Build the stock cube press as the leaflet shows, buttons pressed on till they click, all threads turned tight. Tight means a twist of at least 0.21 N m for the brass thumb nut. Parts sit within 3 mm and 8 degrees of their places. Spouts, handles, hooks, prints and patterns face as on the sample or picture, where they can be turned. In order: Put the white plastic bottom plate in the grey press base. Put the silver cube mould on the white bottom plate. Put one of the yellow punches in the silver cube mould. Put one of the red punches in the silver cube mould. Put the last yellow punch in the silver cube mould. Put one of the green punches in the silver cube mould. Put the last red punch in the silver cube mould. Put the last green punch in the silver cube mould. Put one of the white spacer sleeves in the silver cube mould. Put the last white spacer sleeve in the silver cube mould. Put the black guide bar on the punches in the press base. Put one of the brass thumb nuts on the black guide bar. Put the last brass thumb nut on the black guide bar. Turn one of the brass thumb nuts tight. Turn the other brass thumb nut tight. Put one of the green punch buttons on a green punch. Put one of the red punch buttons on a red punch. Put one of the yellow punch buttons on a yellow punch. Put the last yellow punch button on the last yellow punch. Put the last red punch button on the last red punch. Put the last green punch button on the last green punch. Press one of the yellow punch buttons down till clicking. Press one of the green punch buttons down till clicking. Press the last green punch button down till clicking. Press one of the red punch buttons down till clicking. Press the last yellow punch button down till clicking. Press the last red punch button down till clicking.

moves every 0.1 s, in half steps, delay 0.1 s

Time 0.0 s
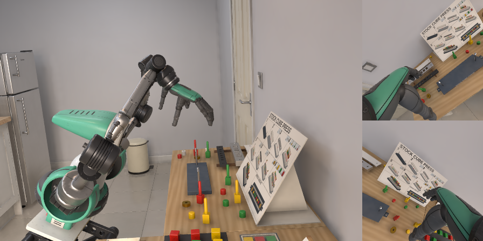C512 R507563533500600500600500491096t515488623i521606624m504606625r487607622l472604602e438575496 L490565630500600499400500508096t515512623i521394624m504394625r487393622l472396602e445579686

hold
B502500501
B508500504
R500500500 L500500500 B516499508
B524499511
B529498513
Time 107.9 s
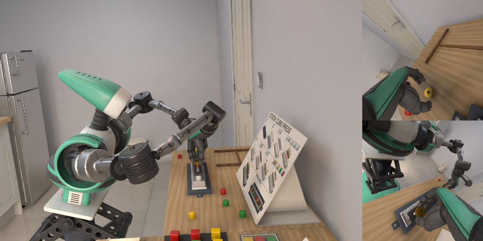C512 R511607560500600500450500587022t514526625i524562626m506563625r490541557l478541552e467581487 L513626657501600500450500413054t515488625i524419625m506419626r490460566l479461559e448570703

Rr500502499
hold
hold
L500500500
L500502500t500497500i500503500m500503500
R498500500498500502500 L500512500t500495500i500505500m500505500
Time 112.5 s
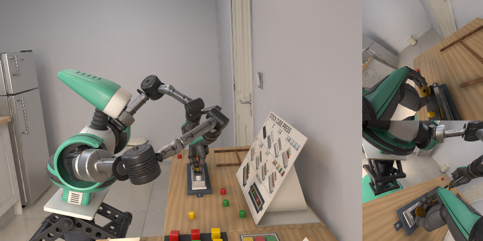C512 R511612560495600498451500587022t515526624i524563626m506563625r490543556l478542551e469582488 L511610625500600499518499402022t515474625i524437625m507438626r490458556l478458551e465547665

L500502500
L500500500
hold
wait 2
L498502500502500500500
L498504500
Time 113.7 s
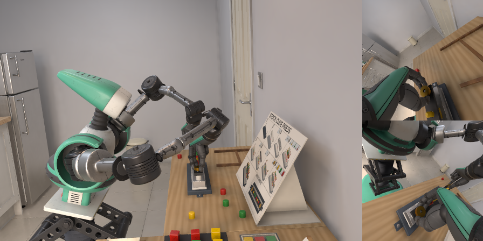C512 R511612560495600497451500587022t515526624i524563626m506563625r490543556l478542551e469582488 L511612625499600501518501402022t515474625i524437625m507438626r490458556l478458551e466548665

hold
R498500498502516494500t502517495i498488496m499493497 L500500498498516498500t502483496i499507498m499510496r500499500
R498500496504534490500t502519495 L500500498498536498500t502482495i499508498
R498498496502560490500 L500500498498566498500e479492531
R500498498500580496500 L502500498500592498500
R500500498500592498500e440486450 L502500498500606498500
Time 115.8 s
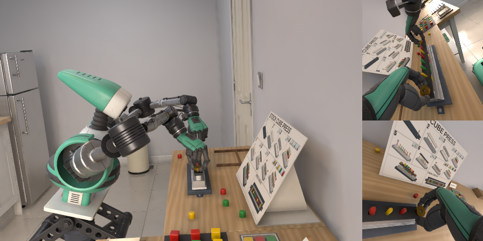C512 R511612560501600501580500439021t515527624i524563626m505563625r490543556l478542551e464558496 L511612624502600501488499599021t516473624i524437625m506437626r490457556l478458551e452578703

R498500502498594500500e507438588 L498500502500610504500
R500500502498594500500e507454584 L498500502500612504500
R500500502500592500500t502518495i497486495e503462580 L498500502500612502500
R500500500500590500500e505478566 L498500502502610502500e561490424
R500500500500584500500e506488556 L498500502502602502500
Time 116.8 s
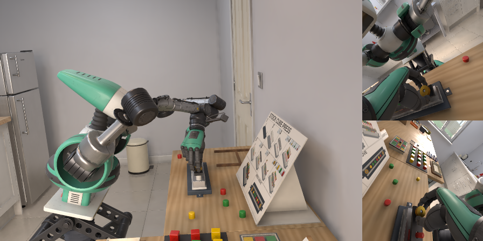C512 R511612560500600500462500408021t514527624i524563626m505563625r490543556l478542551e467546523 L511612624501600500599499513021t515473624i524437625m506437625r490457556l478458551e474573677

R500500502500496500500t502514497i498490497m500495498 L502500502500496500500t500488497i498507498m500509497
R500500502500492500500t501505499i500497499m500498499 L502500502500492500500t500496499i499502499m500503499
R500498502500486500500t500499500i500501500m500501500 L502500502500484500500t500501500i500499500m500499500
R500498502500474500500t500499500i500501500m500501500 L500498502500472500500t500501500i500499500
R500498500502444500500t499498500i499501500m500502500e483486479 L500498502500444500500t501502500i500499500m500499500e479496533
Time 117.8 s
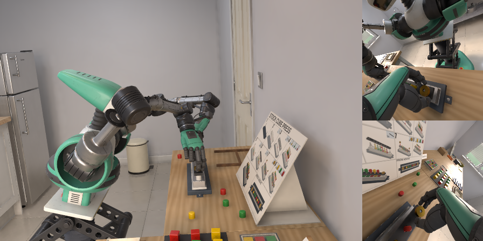C512 R511611560500600501546501411034t514522625i524571625m506570625r490542558l478540553e459544507 L511611625501600501559499581034t515478624i524429626m506429625r490457558l478461553e462573694

R498498500500392500500l501500505e482558393 L500496498498396500500r500502506l501500505
R498498498500394498500r500498503 L500498498498396500500
R498500498500394498500r500498503l500500504 L498498498498398500500r500499503l501500504
R500500500500392500500r500499503l500500502e455560412 L498498500498398500500r500500502e439494534
R500500500500392502500 L498498500498400500500
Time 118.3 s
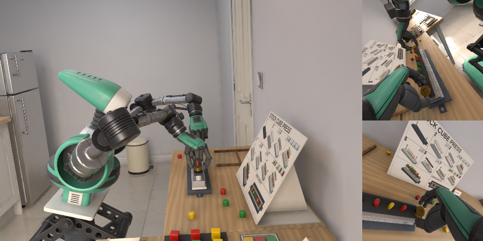C512 R511611560500600500599500485034t514522625i524571625m506571625r490539564l479539559e452559482 L511611625501600501473499596033t515477624i524429625m506429625r490459565l479461559e445572705

R500500498502392502500r500501501 L498498500500400500500e467494515
R500502498502392502500r500501501 L500500498500398500500e490502508
R502500498502392500500r500501501 L502500498500398498500
R502500500502392500500r500500501 L502500500500398498500
R502500500502394502500e524528505 L500498500500398500500e537462465
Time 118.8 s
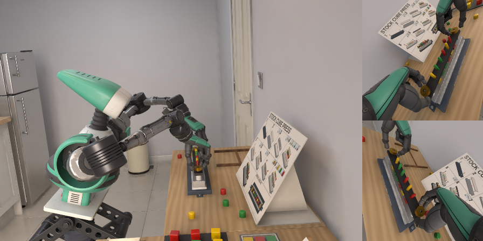C512 R511611560501600499570500572034t514522625i524571625m506571625r490540565l479539559e448573472 L511611625501600500409501540033t515477624i524429625m506429625r490460566l479461559e443569705

R500500500502392502500 L500500500500396500500
R500500500502392502500 L500500500500396500500
R500500500502390502500e564512546 L502500500502398500500e555440424
R500500502500390502500 L500500500502398502500
R500500502500392500500 L500500500502398502500e549448410
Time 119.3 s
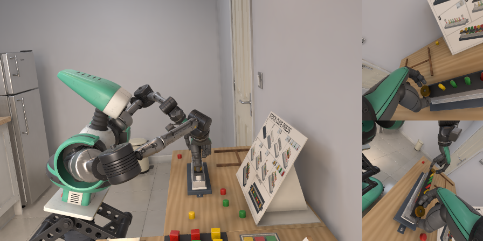C512 R511611559500600500483500598034t514522625i524571625m506571625r490540566l479539559e461577481 L511611624502600499411501454033t515477624i524429625m506429625r490460566l479461559e455557690

R500500502500392500500 L498498500502398502500e543454410
R500500500500392500500e561498580 L498500500502398502500
R500502500498392500500e553490584 L498502498500398502500e537482423
R500506502498398500500 L500506500500404502500e523480429
R500504502498404500500e527464573 L500502500500412500500
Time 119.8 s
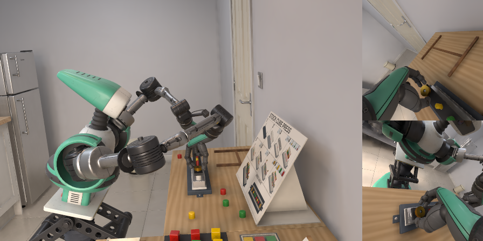C512 R511611559500600501410500544034t514522625i524571625m506571625r490540566l479539559e475576500 L511611624501600499480499402033t515477624i524429625m506429625r490460566l479461559e464549670

R498504500498432500500e510450552 L498500500502436500500
R500496500498466500500 L498498500500470500500
L498500500500492500500
hold
Rt501501500i500499500 Lt500499500i500501500
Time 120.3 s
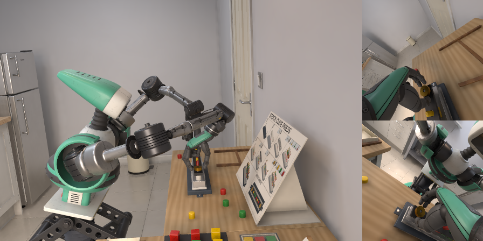C512 R511612560500600500400500505034t514522625i524571625m506571625r490540566l479539559e476570507 L511612624501600500517500401033t515477624i524429625m506429625r490460566l479461559e466549665

R500500500500504498500t501506500i500495500m500496500 L500500500500504500500t500495500i500505500m500504500
R498500500500506498500i500495500 L500500500500506500500i500505500
R498500500498508500500t500505500i500494500m500496500 L498500500500508500500t500495500i500505500m500504500
R498500498498508500500t499500500i500494500m500496500 L498500500500508500500t500498500i500506500m500504500
R500500500500510500500i500497500m500496500 L500500500500510500500t499501500i500501500m500504501
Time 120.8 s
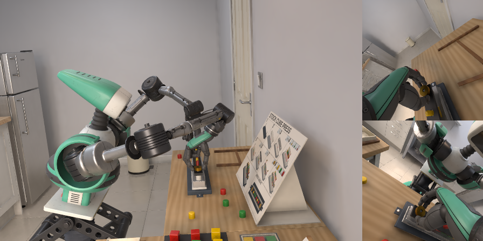C512 R511612560500600499400500509025t515527625i524566626m506567625r490540566l479539559e476570506 L511612624501600500513500401025t516473625i524434626m506433625r490460566l479461559e466549666

R500500500500514500500t501505499i499498499m500499500 L500500500500516500500m500504500
R500502500500542500500t502513497i499496498m500497498r500501498l500500498e489498474 L498500500500540500500t500493499i500504499m500501500
R500500500500578500500t502518495i498492497m500494497r500500497l501500497 L500500500500576500500t501487497i499508498m500503498r500500497l500500498
R500500500500604498500t502518495i498491498m500493497r500500497e455494424 L500500500500600500500t501485496i499508498m500503498e466500561
R498500500502612498500m500492497r500500497l501501497 L498500500500608500500i499508498m500505498r500500497l501500497
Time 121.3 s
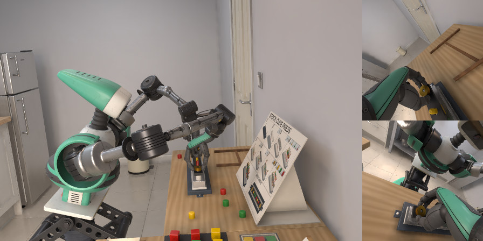C512 R511612559500600499412500547022t515529624i524565625m506566625r490540564l479539557e471570497 L511612624500600500474500403022t516473625i524436626m506435625r490460564l479461558e462548673

R498498500502614500500r500500497e433492415 L498498500500610500500t500485496m500506498r500500497
R500500500502614500500i498491497r500500497l500500498 L498498502500610500500t500484495i498510497m500507497l501499498e460554599
R500500500500614500500r500500497l500500498 L498498502498610500500t500482495m500508497r500500497l500500498
R500500500500614498500e424488441 L500500502498610500500i498511497l500500498
R500500500500612498500r500501497l500501498 L500498502500608500500r500499497l500500498
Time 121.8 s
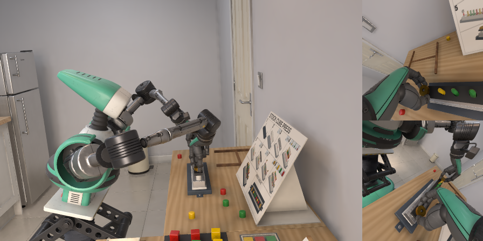C512 R511612559500600499492501600021t515529624i524564625m506566625r490540559l479540553e454568478 L511612624500600500406500466021t516471624i524436626m506435625r490460560l479460555e451561697

R500500500500610498500e433466473 L500498502500606500500l500499498e447560566
R500500500502606500500 L500500502500602500500
R500500498500600500500r499501499l500501499e468470497 L500498502498596500500r500499498l500499498
R500500498500596500500e494490502 L500500502498594502500
R500500498500598500500e518500511 L500500500498596502500
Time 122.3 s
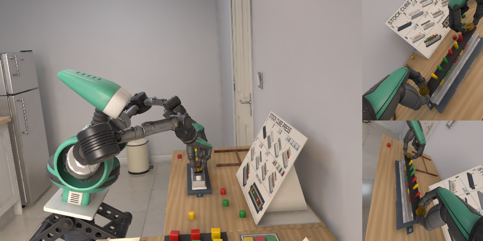C512 R510612560500600500574500567021t515529624i524565625m506566625r490541557l478541551e443561475 L511612625501600501415500552021t516471624i524436626m506435625r490458557l478459552e442573707

R500500498500604498500r500502499e539502524 L500500500498598502500r499499499l500499499
R502500500500608498500e552486544 L502500500498602502500
R502500500500612500500 L502498500500608502500
R502498500500614500500 L500498500500610502500
R502498498498614500500e548442600 L500498500498610502500e572500451
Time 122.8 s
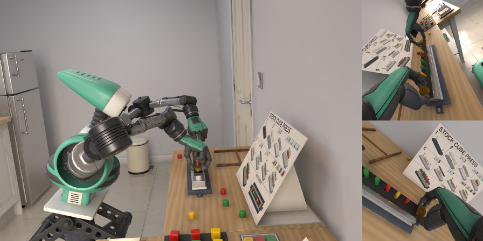C512 R510612560500600501598500482021t515529624i524565625m506566625r490543556l478542551e455555487 L511612625501600501487499599021t516471624i524436626m506435625r490458556l478458551e452577703

R500500498498614500500 L500498500498612502500
R500500498500614500500e538464602 L500498498500612502500e577494431
R500500498500614500500e532472597 L500500498500610502500
R500498498500614500500 L500500498500610500500e563488422
R498498498500610500500e529500571 L500498498500606500500
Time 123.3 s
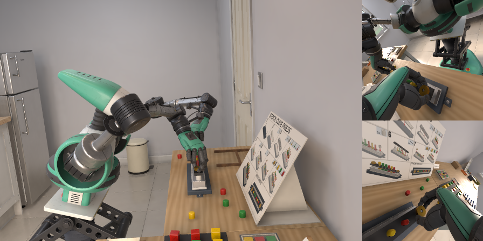C512 R511612560501600500538500408021t515528624i524564625m506566625r490543556l478542551e464547511 L511612625501600499574500567021t515471624i524436626m506435625r489458556l478458551e469575687

R498500498500602502500e518496565 L498498496502600500500e541484430
R498498498500574500500 L498498498502572500500e522474451
R498498500500538500500 L498498498502536500500
Rt502514496i499493498m499494498
Rt502516495i499492498m499493498
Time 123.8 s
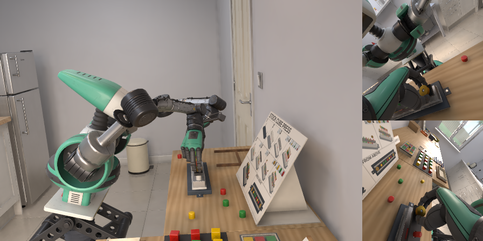C512 R511612560500600500476500403021t515528624i524564625m506566625r490543556l478542551e467547521 L511612625500600500599500512021t516472625i524436626m506435625r489458556l478458551e474572676

Lt502483495i498510497r500499500
R498498498500498500500t501508498i499496499m500497499e496494502 Lt501492498i499505499m500504499
R498498498500494500500t500499500i499500500m501500500 L498498498500496500500t499500500i500499500m500499500r500501500
R498498498500488500500t500499500i500501500m501501500 L498498498500488500500t500501500r500501500
R498498500500482500500t500499500i500502500m500502500 L498498498500480500500t500501500i500498500m500498500
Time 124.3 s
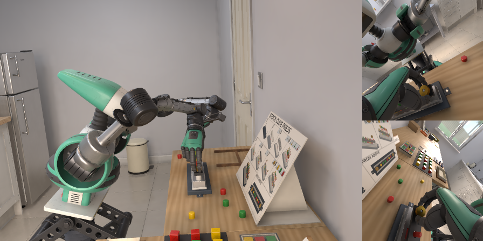C512 R511612560500600500480500402024t516526625i524565626m506566625r490543556l478542551e466546520 L511612624500600500599500515024t516474625i524435626m506434625r490458556l478458551e474572677

R500496500500456500500t499499500i500502500m500503500 L498496500500456500500t500501500i500498500m500498500
R498496500500420500500t499497500i500503500m500504500e475486461 L498496500500422500500t500502500i500497500m500496500e468498549
R498494500502396500500t499497500i500503500m500502500 L498494502500398500500t500504499i500493499m500496500r500501502l500501501
R498494500500388500500t500497500 L498494502500392498500t500503499i500495499r500501506l501502505e439494574
R498496500500386500500i500502500r500499502l500499501e472522405 L500494500500390498500i500498500m500499500r500500505l500501504
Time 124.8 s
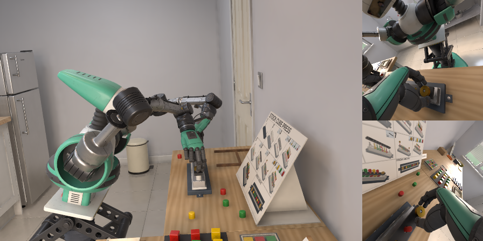C512 R511612560500600500546500411032t515523625i524569626m506570625r490543556l478542551e460544509 L511612625501600501568499573033t516477624i524428625m506429625r490459558l478459552e466572689

R498496500500386500500t500499500m500501500r500496503l500500503e478552389 L500496500500390500500t499500500r500501503l501501506
R498498498502388500500t500501500r500499505l500499503 L500498500498388500500r500500502
R500498498502388500500t500501500r500499503l501498506 L500498500498388498500r500500502l501501503
R500498500500388500500r500501505 L498498500498390498500r500500502e426496545
R498500500500386500500l500500503 L498498500500390500500r500500502l500500501
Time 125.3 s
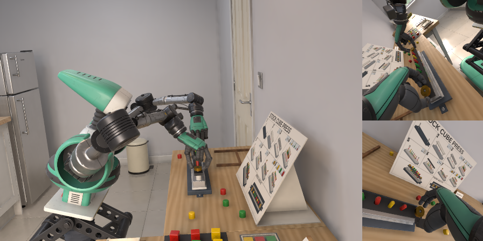C512 R511611560500600500600500490033t515523625i524570626m506571625r490541562l479539557e453559483 L511611625501600501478500598033t515477624i524429626m506429625r490459563l479461558e447572704

R498500498500388500500r500501503l500500502 L498498500500392500500r500500502l500500501
R500502498502394500500r500500502 L498500500500396500500r500500502
R502500500502396502500e487546471 L500500500500398498500e496498500
R502500500502394502500r500499501 L500500500500398500500e520498489
R502500500502392502500r500499501 L502500500500394500500
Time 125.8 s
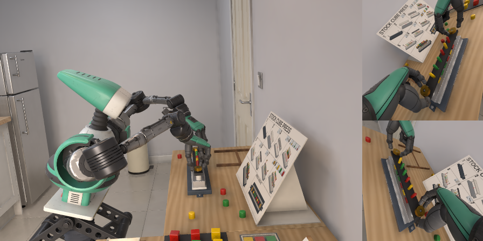C512 R510611559500600499566501575033t515523625i524570626m506571625r490541565l478539559e448572472 L511611625500600500409500542033t515477624i524429626m506429625r490459566l478461559e442570706

R502500500502390502500 L502498500500392500500
R502500500502386502500e555518532 L500498498502390500500e560452440
R500500500502386502500 L500500498502388500500
R500500502500386502500 L500502500502388500500e565446412
R500500502500386502500 L500500500502388500500e554440404
